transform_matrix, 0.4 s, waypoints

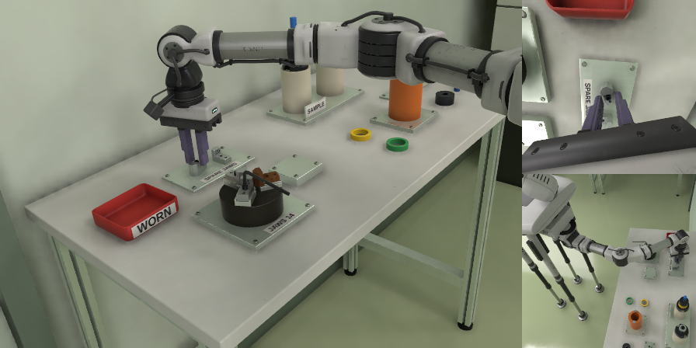R 859 250 36, 1 -1 -100, 83 57 0, 22. Base. Camera -34 590 503, 77 -42 -48, -51 -86 -8
matrix: -0.565 0.825 0.006 0.859 0.825 0.565 -0.007 0.250 -0.010 0.001 -1.000 0.036; gripper: 0.022
base: 0.000 0.000 0.000

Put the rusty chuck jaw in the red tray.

matrix: -0.455 0.890 0.019 0.836 0.890 0.454 0.043 0.246 0.030 0.037 -0.999 0.073; gripper: 0.032
